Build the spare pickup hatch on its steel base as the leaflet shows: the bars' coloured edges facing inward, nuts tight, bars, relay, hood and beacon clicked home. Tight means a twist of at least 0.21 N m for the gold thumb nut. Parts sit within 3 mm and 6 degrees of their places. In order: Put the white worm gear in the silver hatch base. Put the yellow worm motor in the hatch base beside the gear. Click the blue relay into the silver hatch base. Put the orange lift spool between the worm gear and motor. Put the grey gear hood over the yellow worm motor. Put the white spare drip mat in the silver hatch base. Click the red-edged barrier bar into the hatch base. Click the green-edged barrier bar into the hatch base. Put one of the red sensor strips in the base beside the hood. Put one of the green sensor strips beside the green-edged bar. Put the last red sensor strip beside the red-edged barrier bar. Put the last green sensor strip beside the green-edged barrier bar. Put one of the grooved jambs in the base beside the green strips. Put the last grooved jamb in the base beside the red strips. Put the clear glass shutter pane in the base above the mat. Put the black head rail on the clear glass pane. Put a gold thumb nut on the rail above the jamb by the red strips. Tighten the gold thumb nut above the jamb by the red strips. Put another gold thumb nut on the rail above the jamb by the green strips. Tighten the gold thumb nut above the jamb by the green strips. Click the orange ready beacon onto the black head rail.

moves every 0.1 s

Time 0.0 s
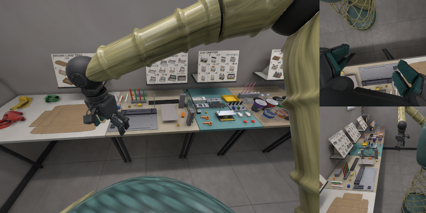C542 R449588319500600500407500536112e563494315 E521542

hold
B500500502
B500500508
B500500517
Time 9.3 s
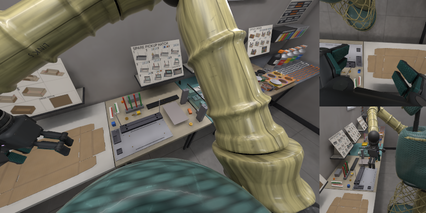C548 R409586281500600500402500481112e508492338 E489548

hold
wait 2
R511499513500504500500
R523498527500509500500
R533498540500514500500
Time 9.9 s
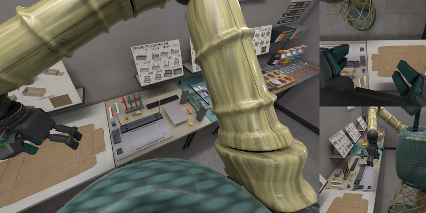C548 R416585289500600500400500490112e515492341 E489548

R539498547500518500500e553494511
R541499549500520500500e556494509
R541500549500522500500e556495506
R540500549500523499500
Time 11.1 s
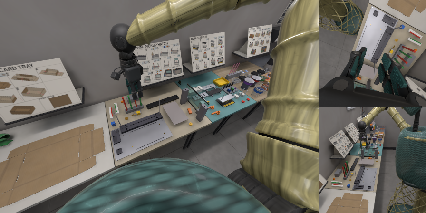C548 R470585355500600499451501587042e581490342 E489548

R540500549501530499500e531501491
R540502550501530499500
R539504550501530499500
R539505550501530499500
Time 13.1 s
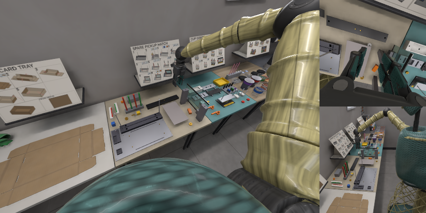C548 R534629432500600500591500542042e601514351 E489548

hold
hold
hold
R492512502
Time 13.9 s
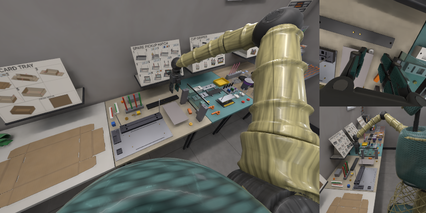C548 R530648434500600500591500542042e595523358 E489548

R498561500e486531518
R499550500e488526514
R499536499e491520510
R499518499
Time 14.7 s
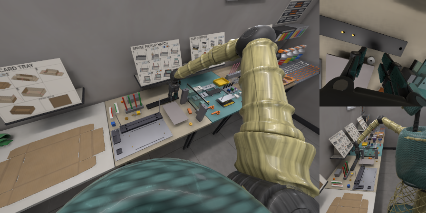C548 R529671434500600500591500542042e589535365 E489548

R500509501
R500512501
R500513501
R500511498
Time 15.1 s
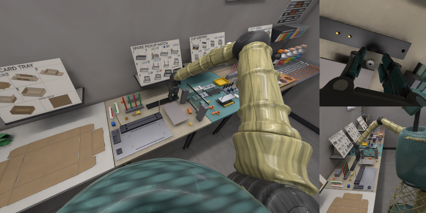C548 R529677434500600500591500541042e588539366 E489548

R501507496
R502502494
R503500493
R503499493
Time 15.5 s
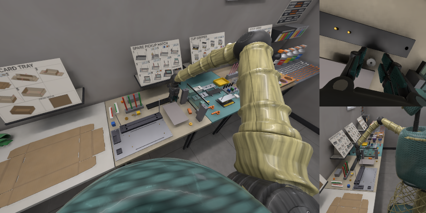C548 R530678432500600500591500541042e588539366 E489548

R503501493
R502505495
R500508499
R499510501
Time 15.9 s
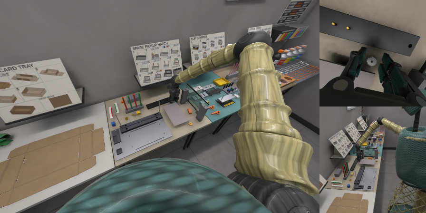C548 R531681430500600500591500541042e589539366 E489548

R498510502
R498507502
R499505501
hold
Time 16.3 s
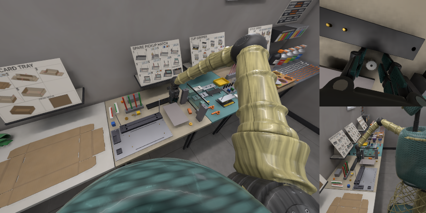C548 R530684431500600500591500541042e588542367 E489548

hold
R500500500500500500472
hold
hold
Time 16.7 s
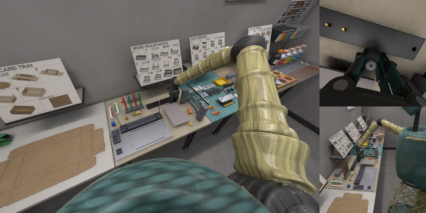C548 R530684431500600500591500541025e588543367 E489548

hold
R499497499
R499487499
R500477500
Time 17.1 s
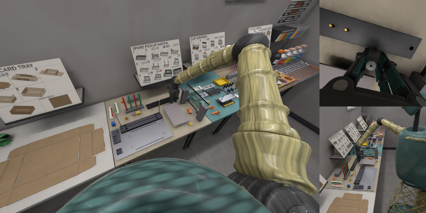C548 R530680431500600500591500541025e588541366 E489548

R499472501
R499474501e502485495
R499485501
hold
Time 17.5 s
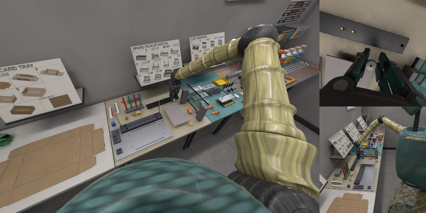C548 R530672432500600500591500541025e590535364 E489548

hold
hold
R498483499500497500500
R495465497500495500500
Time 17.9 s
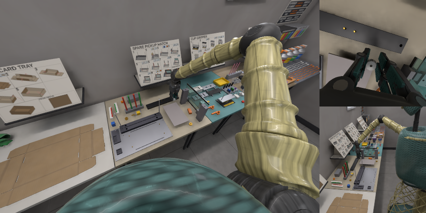C548 R530667431500600500590500544025e591534363 E489548

R488452492500493500500
R480447485500490500500
R472449480500488500500
R465455476499487500500e491470489
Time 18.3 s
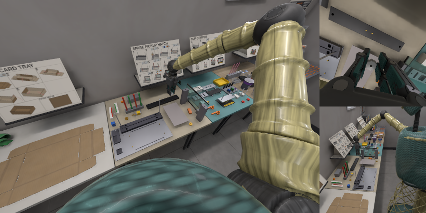C548 R520645425500600501582500557025e593521358 E489548

R459462472499487499500e485473492
R455467469499486499500e483478494
R453473467499485500500e481482496
R451477466500485500500
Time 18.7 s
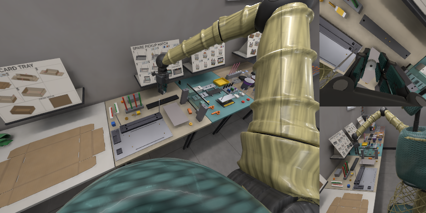C548 R503633413500600500570500572025e585510355 E489548

R450481465500484500500
R449484465499484501500
R449487465499484501500
R450489465499484500500
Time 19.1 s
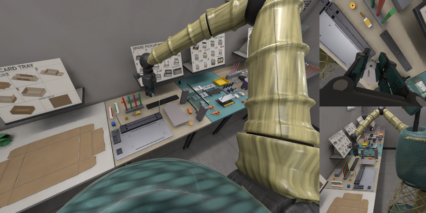C548 R478625395500600500548500588025e574505355 E489548

R449491464500484500500
R448492464500484501500e464494501
R449494464499484501500
R449495464499484500500
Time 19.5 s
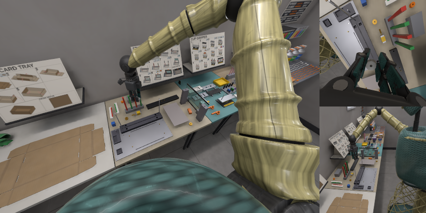C548 R455621380500600500525500597025e558503355 E489548

R449496464500485500500
R448497464500485501500
R448498464500486501500e457503499
R449500465500487501500e455503497
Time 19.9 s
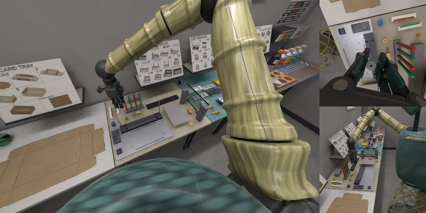C548 R432620364500600501502499600025e539503355 E489548

R449504465500488501500e453506496
R452511466500489500500e454511497
R462529474500490501500e458520501
R476546483500492501500e466527506
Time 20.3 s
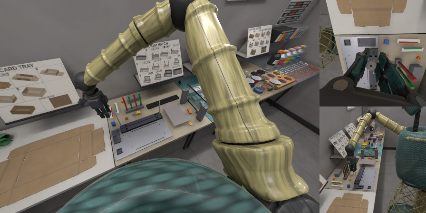C548 R414629351500600501486499599025e518508354 E489548

R489557492499496501500e473531509
R498562499e478531509
R501562501500500501500
R501560501
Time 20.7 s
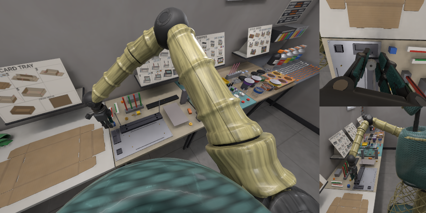C548 R412656350500600499483501599025e507523358 E489548

R502549501
R502536500
R502518501
hold
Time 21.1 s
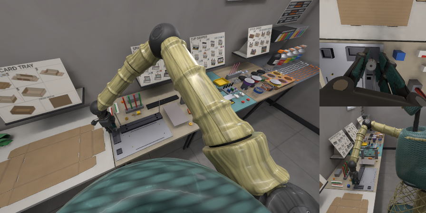C548 R412669350500600500484500599025e502533360 E489548

hold
hold
R500500500
R500502500
R500505500
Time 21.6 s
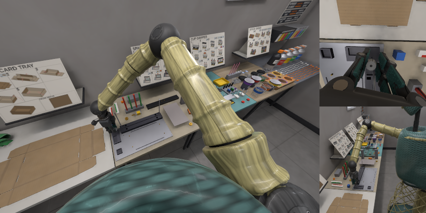C548 R412670350500600500484500599025e502533360 E489548

R500506500
R500505501
R500505500
R500505500
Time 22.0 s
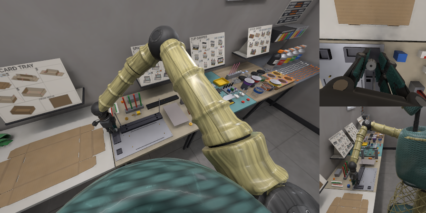C548 R412672350500600500484500599025e501535360 E489548

R500506500e496500498
R500506500e495501498
R500505499e497502499
R500505499e498503500
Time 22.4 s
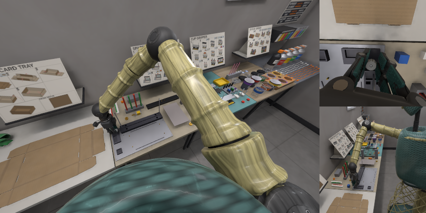C548 R412675350500600500484500599025e500535360 E489548

R500505500e499504501
R500505500
R500506500
R500506500
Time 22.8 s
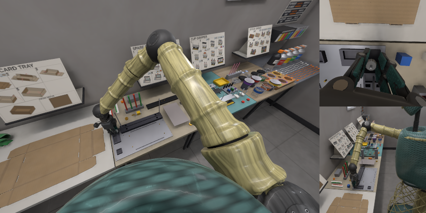C548 R412677350500600500484500599025e499537360 E489548

R501505500
R501505500
R500506500
R500505500
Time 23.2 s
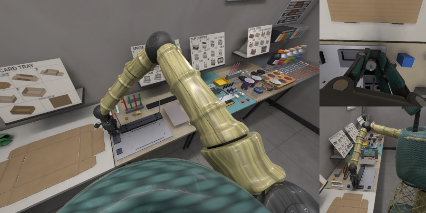C548 R412679350500600500484500599025e498539360 E489548

R500500500
hold
hold
hold
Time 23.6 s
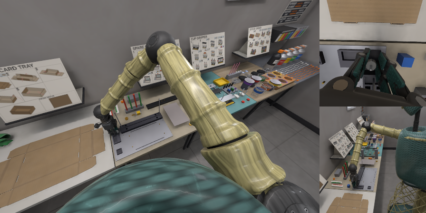C548 R412679350500600500484500599025e499539360 E489548

hold
hold
R500500500500500500510
R500500500500500500509
hold
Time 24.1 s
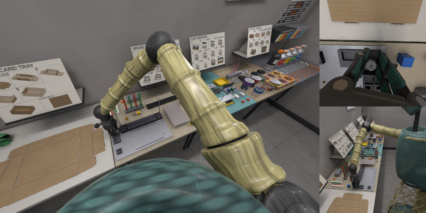C548 R412679350500600500484500599034e499539360 E489548

hold
R500498500
R500485500
R500469500
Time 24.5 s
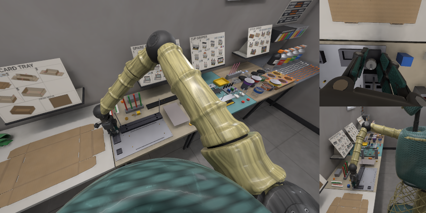C548 R412676350500600500484500599034e500537360 E489548

R500454499
R500444499e518465494
R500439500500499499500
R501438501500498499500
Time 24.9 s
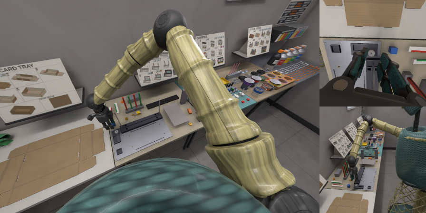C548 R412653350500600501483499599034e507523358 E489548

R503439505500497500500
R507440509500496500500e528472495
R514446518499495499500e532478497
R521455528499495499506
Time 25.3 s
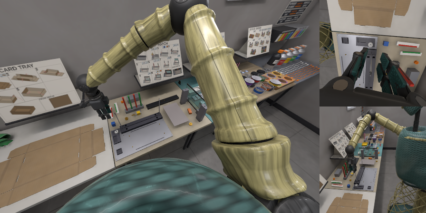C548 R416627355500600501477499597034e520510356 E489548

R529473539499495500500
R536491547500494500500
R538506549500494499500
R536513548500494499500
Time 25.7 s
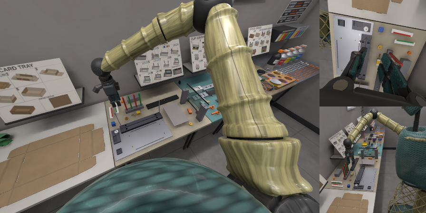C548 R430621373500600500469500595040e538512360 E489548

R534522545500494500500
R531530541500494500500e522522512
R527540535500495500500
R522548528501495500500
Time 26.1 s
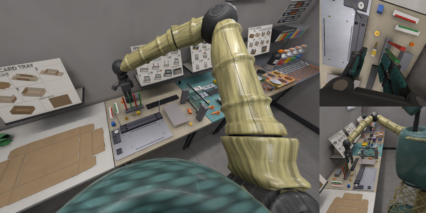C548 R444634392500600499461501592040e548523366 E489548

R514554520501495500500
R509556513501496500500
R505548506501497500500
R502535502501498500500
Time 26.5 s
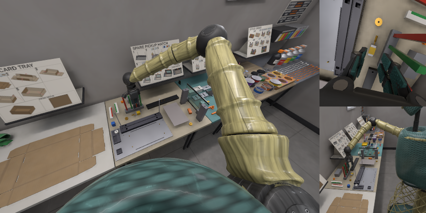C548 R450657398500600499455500589040e549537371 E489548

R500518499
R499506499
hold
hold
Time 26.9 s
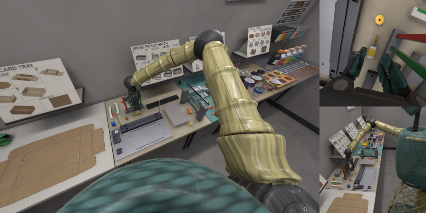C548 R450662398500600500454500589040e547540372 E489548

R500506498504501492500
R500512497507503485500
R498517497507504484500
R498521498507503486500
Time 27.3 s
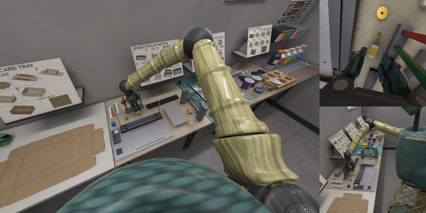C548 R450666398514599506457500590040e533538370 E489548

R500524499504501492500e468508497
R501524500
R501522499
R500518499501500500472
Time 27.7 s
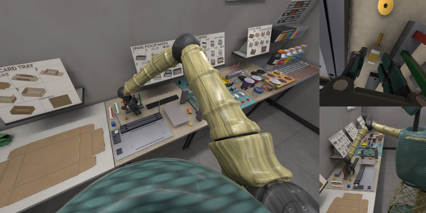C548 R450676397523597510459500591040e525543370 E489548

R499510500
hold
hold
R500499499
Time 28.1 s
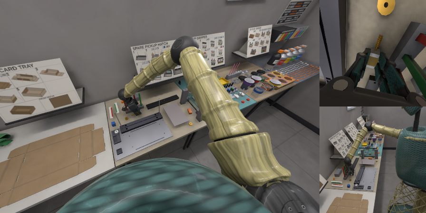C548 R450680397524597511459500591023e524545370 E489548

R500492499
R500485500
R500482500
R500484499
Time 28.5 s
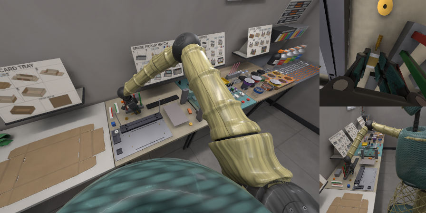C548 R450675397523597511459499591023e525541370 E489548

R500490500
hold
hold
R499482499500505500500
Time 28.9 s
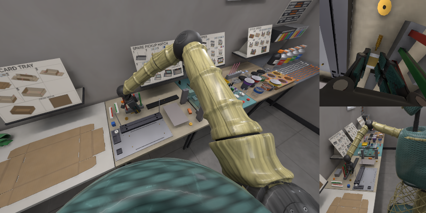C548 R450672397523597511459500591023e526540369 E489548

R499462497500510501500
R497446494500515503500
R495438489500519503500e512461488
R490436483500522503500
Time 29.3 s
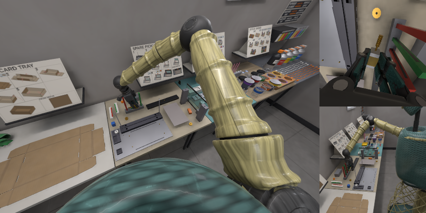C548 R448651395522597507479498598023e531526366 E489548

R485440476499525502500
R480446468499527502500
R477453460499528501500
R474461453498528501500
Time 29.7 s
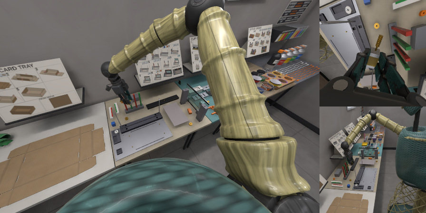C548 R440627381519598498519498598023e530511358 E489548

R470471447498529501500e480474480
R468481444498529500500e473477479
R467489443498528499500e471482481
R467502443498528499500e468490483
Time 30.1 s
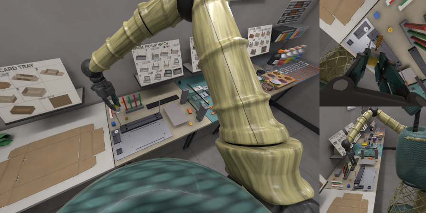C548 R427618357516598488558500582023e520501350 E489548

R470516447497527499500e465498486
R478537461497525498500e470515499
R485554475498523498500e477534515
R492564487498519499500e480541518
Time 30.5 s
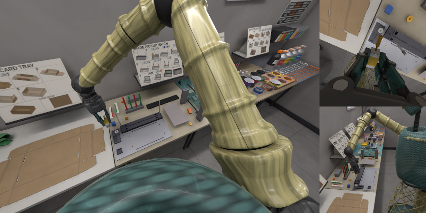C548 R417633340513597480584500554023e507507350 E489548

R497566495498515499500e479538513
R499566497499509500500e478538510
R499563498e480539510
R500553499e490541514
